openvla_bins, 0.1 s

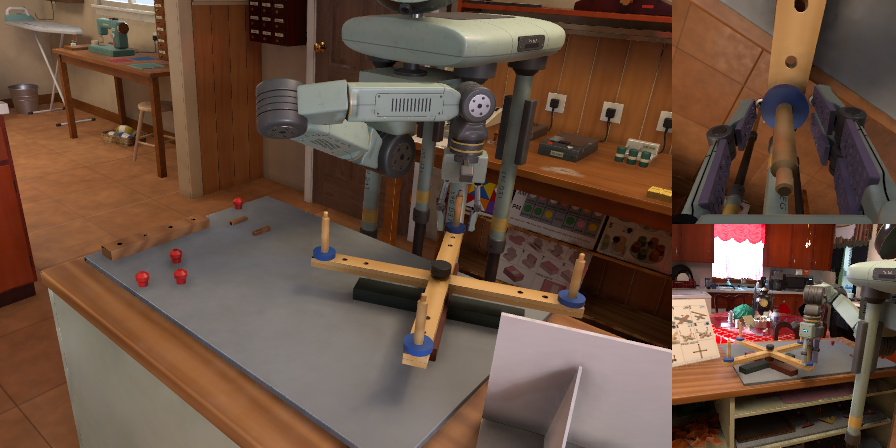R 250 -7 1151, -4 91 41, -99 -10 14, 50. Base. Camera 556, 4 -91 -41

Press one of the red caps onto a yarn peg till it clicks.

128 128 128 128 128 128 118 128 128 128
